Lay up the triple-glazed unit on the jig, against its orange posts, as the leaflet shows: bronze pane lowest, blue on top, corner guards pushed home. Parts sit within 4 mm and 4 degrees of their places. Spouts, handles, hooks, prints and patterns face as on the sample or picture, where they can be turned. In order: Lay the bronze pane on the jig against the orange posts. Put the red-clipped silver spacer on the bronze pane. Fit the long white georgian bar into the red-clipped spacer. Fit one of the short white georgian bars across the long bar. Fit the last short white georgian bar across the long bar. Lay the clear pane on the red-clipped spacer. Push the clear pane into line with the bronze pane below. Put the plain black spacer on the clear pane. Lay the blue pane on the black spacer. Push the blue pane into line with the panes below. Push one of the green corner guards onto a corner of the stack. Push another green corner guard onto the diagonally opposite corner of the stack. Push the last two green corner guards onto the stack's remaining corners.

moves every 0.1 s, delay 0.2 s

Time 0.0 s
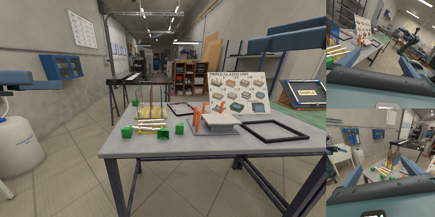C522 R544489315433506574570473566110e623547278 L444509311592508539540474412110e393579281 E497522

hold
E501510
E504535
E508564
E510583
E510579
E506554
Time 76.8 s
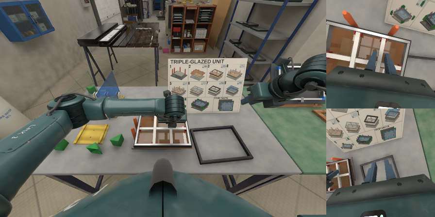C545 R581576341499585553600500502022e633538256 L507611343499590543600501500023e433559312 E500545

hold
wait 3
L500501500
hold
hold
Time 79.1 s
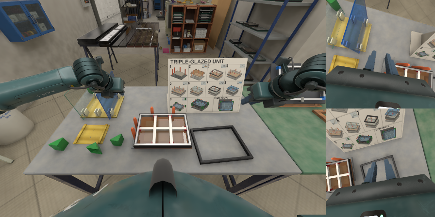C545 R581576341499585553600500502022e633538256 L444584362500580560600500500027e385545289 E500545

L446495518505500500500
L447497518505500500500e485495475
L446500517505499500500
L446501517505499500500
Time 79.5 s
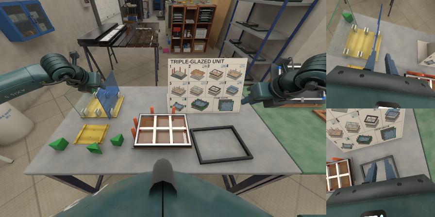C545 R581576341499585553600500502022e633538256 L421581369501576565600499500027e376544277 E500545

L446502517505500499500
L445501518505500499500
L447501517505500500500
L453501515504500500500
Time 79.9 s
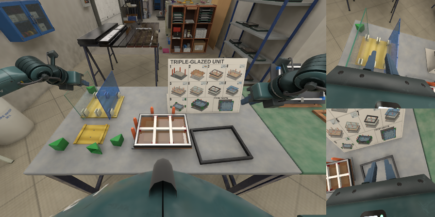C545 R581576341499585553600500502022e633538256 L398582376501571571600498500027e372543269 E500545

L461501513504500500500
L477501508
L492501503
hold
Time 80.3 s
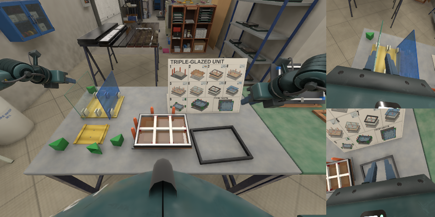C545 R581576341499585553600500502022e633538256 L380582382501567575600498500027e371544267 E500545

hold
hold
L500500500
hold
hold
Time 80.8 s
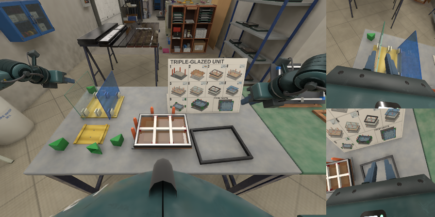C545 R581576341499585553600500502022e633538256 L379582382501566575600498500027e371544267 E500545

L500509506500499499500
L500518512
L500522510
L500518504
L500515500
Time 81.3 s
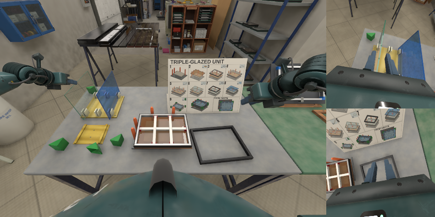C545 R581576341499585553600500502022e633538256 L379587385501566575600498501027e372546270 E500545

L500513500
L500509500
hold
L500500500
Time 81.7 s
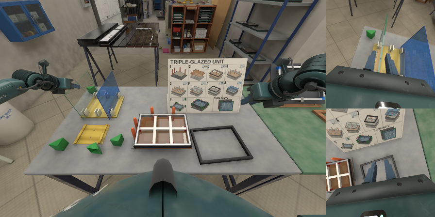C545 R581576341499585553600500502022e633538256 L379593386501567575600498501027e373548271 E500545

hold
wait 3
L500500500500500500474
hold
hold
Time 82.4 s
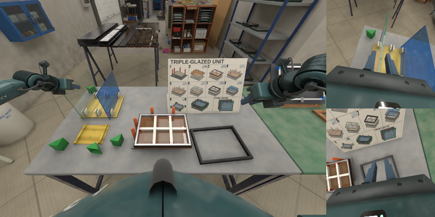C545 R581576341499585553600500502022e633538256 L379593386501566575600498501027e373548271 E500545

hold
hold
hold
L500492500
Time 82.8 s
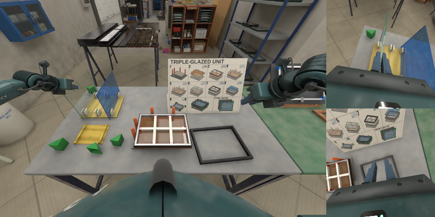C545 R581576341499585553600500502022e633538256 L379593386501566575600498501004e373548271 E500545

L500479500e498490498
L501465501501500500500
L502459500502501501500
L505464502504505504500
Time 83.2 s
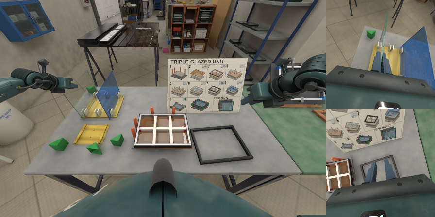C545 R581576340499585553600500502022e633538256 L379590386501567574600498501004e373547271 E500545

L509471506507509508500
L512478509509512511500
L514479509510513511500
L515480507509513511500
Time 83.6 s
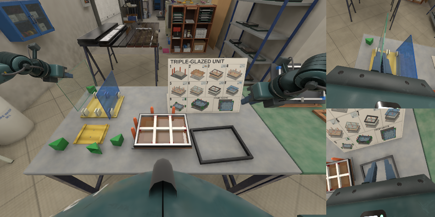C545 R581576341499585553600500502022e633538256 L381576387502564577600504495004e372543271 E500545

L516481505509512511500
L517483503509512512500
L517484501509513512500
L518485499509513512500
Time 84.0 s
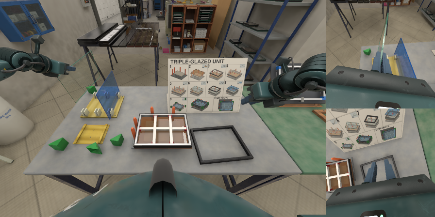C545 R581576341499585553600500502022e633538256 L387568390507554584595522478004e373542271 E500545

L519486498509512511500
L521488496509512512500
L521489494509512512500
L522491491508512512500
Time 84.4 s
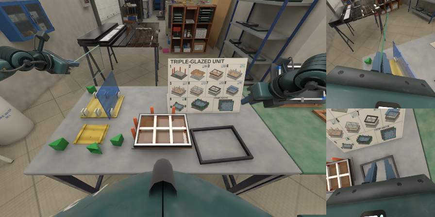C545 R581576340499585553600500502022e633538256 L396561390516545588583543464004e372542269 E500545

L522492488508512512500
L524493487509512512500
L525495485509512512500
L526496483508513512500
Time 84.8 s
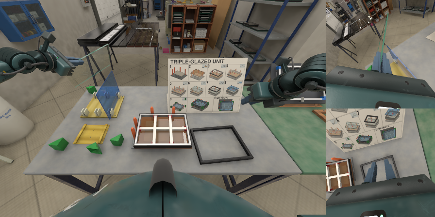C545 R581576340499585553600500502022e633538256 L404558387523539589568559457004e371542267 E500545

L527497481508513512500
L526498479509512511500
L528500477509513511500
L529502476508513512500
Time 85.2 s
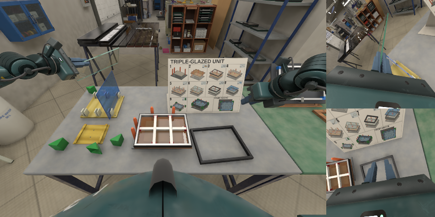C545 R581576340499585553600500502022e633538256 L415557381533534588548574453004e369542263 E500545

L530503474508513511500
L530504472509513511500
L531505470509513511500
L532507468508514510500
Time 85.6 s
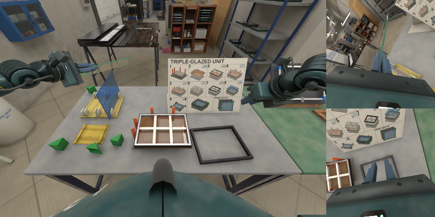C545 R581576340499585553600500502022e633538256 L427557371544531584526586455004e368542258 E500545

L533508467508515509500
L533509465509515509500
L534510463509514509500
L535511461509515508500
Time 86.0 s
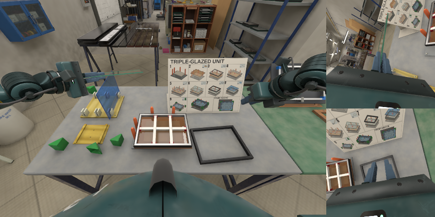C545 R581576340499585553600500502022e633538256 L441560358556529577504593462004e367542254 E500545

L536512460509516506500
L536514459509515505500
L536515458509515504500
L533514461509514502500
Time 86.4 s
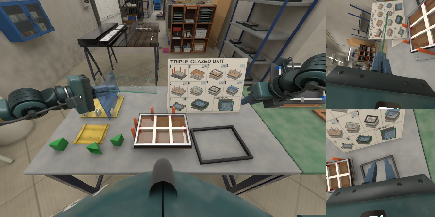C545 R581576341499585553600500502022e633538256 L456565342569528567486596475004e366542251 E500545

L529512467508511500500
L525512472507509499500
L521511477506507498500
L517510482505505497500
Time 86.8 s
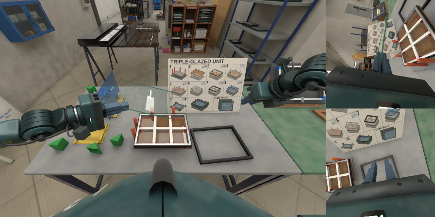C545 R581576340499585553600500502022e633538256 L471572324581523554478597492004e367547252 E500545

L513510487504503496500
L512510489504502496500
L512510489504502496500
L513513489503501496500
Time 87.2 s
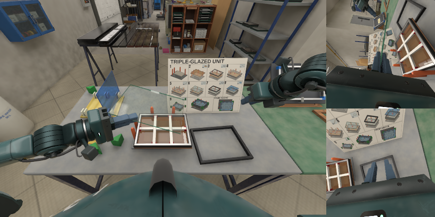C545 R581576341499585553600500502022e633538256 L478576317585517550481598499004e368556251 E500545

L514519490502498494500
L515524490502496493500
L514530491502494493500
L514538491500491493500
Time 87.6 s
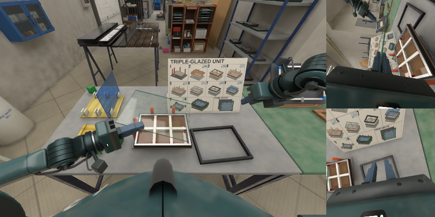C545 R581576340499585553600500502022e633538256 L483582313586510549487599503004e372570247 E500545

L512545492497488493500
L510544493497488495500
L507535495498491496500
L504519497
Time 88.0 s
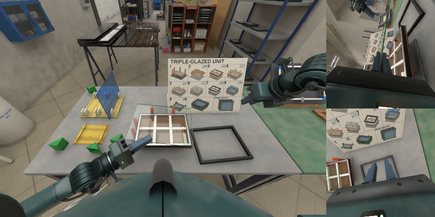C545 R581576340499585553600500502022e633538256 L489598309580502560496600502004e387591229 E500545

L501506499500499499500
hold
hold
hold
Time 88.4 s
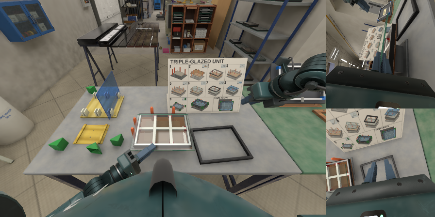C545 R581576340499585553600500502022e633538256 L491607307575501566499600499004e395597221 E500545

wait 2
L500506503500499499500
L501514504
L499515504
L498510502501500499500
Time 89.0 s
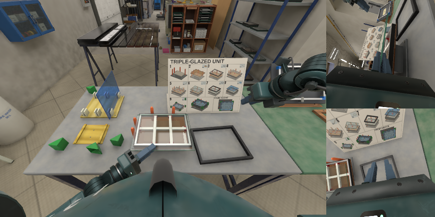C545 R581576341499585553600500502022e633538256 L491608308575502566499600499004e395598222 E500545

L497505501
L498501501
hold
hold
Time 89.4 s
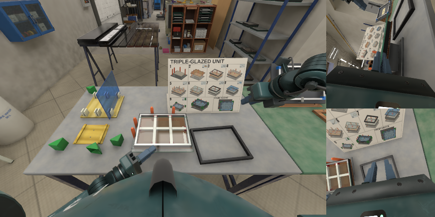C545 R581576340499585553600500502022e633538256 L491613309576501566500600499004e396598223 E500545

L498500500500499500510
hold
L499500500
hold
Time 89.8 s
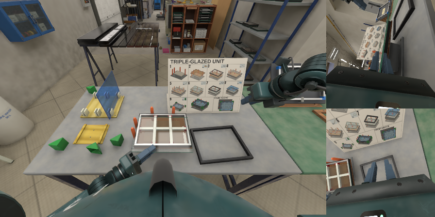C545 R581576341499585553600500502022e633538256 L491613309575501566499600499014e395598224 E500545

L501500499e500500500
L505500492e502501495
L509500485e505501489
L511500482e507501486
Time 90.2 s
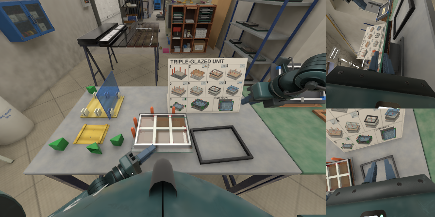C545 R581576341499585553600500502022e633538256 L491613309575501566500600499014e396598223 E500545

L511501484e507502488
L515507490e511506495
L518511497e514510502
L512508507e509509510
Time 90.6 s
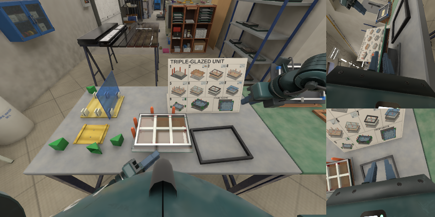C545 R581576341499585553600500502022e633538256 L496613302575501566500600499014e398599218 E500545

L503503514e502506516
L499500517e498503517
L498500516e498502516
L499500512e498501512
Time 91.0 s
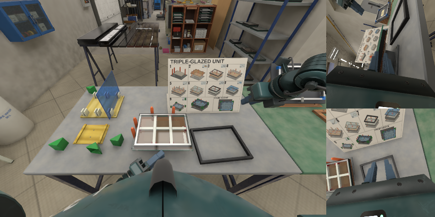C545 R581576340499585553600500502022e633538256 L499616305575501566500600499014e402602221 E500545

L499500509
L499500505
hold
hold
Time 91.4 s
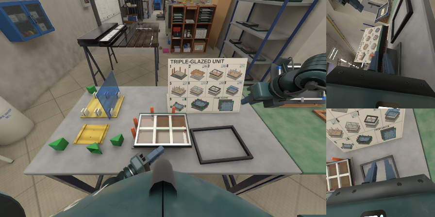C545 R581576341499585553600500502022e633538257 L499616310575501566499600499014e401603227 E500545

hold
L501498491
L502497481
L502498483
hold
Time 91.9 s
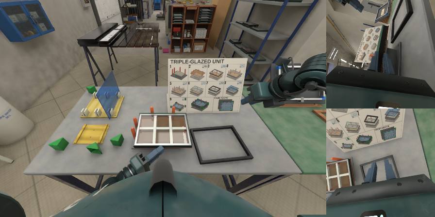C545 R581576340499585553600500502022e633538256 L499616308575501566500600499014e401602226 E500545

hold
hold
R506515497501499500500 L499482500499501500500
R512531493501498500512 L498466502497502500500
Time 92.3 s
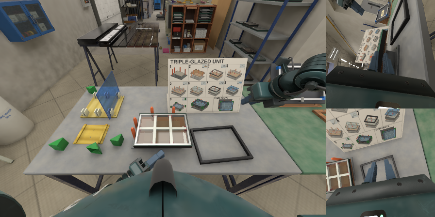C545 R581576340499585553600500502022e633538256 L500616304575501566500600499014e401602222 E500545

R516543490502498500500 L496464507492505500500
R517546490502497500500 L492472512487508500500
R517548490502497500500 L488479515484509501500
R518547490502498500500 L486484517483507502500
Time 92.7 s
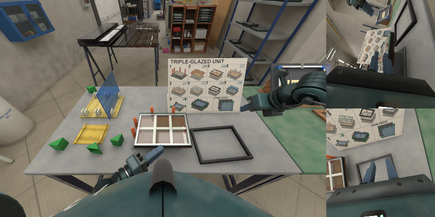C545 R585587339498584555600500504034e634539250 L499605306577504563500600494014e402602220 E500545

R518547490502498500500 L484487518482504503500
R518546490501498500500 L482488520481501504500
R516541491501498500500 L480488523482497504500
R513534492501498500500 L478487526483494504500
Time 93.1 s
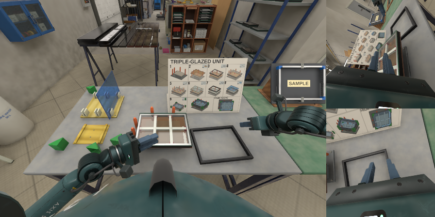C545 R593607334496582557600500508034e635539243 L493598313583521552495595470014e398601230 E500545

R508520495 L476487527483492503500
R503507498 L476486527484490503500
R500501500 L476485527485488502500
L476484526486486501500
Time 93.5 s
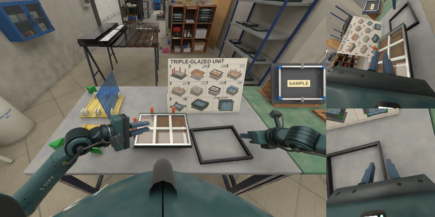C545 R598621331494581558599500510034e635540242 L484592323577538550494584446014e397601243 E500545

L476483526487485500500
L476482525488485499500
L477481523489485498500
L477480521489485497500
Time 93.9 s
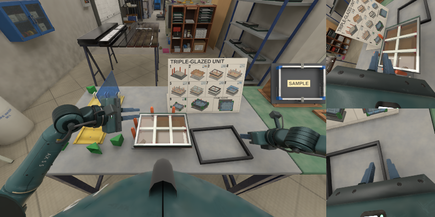C545 R598621331494582558599499510034e635540242 L474586334566551555504571430014e397599256 E500545

L478479519489484497500
L478479517490484497500
L478480515491484496500
L478480513491484495500
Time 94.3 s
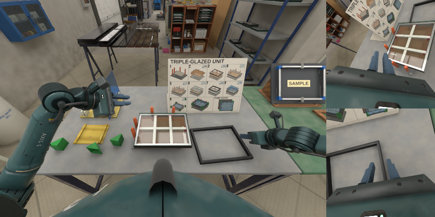C545 R598621331494582558599499510034e635540242 L464577343555558560523558422014e398594267 E500545

L479480511490484495500
L479480509490484495500
L479481507491484495500
L478481505492483495500
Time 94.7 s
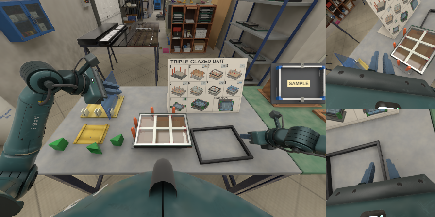C545 R598621331494582558599499510034e635540243 L454569349545563563545545423014e398589276 E500545

L479482503492483495500e492480512
L480483501492484495500e483473508
L479483499492484496500e477469503
L478484497492483495500e478468500
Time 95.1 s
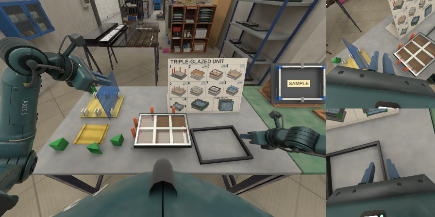C545 R598621331494582558599499510034e635540242 L445561351534569564566532432014e396582282 E500545

L479485495492483495500e478468497
L480486494493483495500e479468495
L479486492493483495500e480468493
L479487491493483495500e482470491
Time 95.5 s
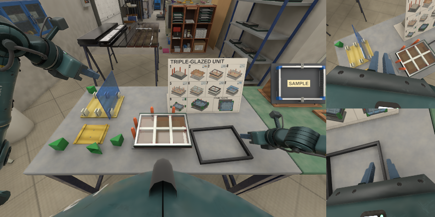C545 R598621331494582558599499510034e635540242 L435553350522575563584518449014e385565281 E500545

L479487489493483496500e483470490
L480488488494483496500e485471488
L480492487494482496500e485474485
L480499487494482496500e486480483
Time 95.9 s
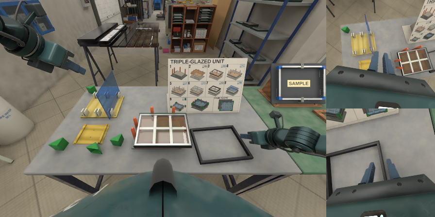C545 R598621331494582558599499510034e635540242 L428548346513579560594509468014e379556279 E500545

L481517488495484496500e487491477
L485534491496488497500e488501473
L491548495497493498500e487505468
L497553498e490506471
